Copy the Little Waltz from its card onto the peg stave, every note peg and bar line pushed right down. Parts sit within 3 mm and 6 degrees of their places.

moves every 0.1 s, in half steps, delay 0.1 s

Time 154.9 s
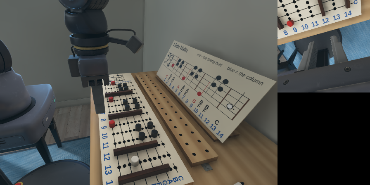C530 R478552320500600500528500404030e414442338

done
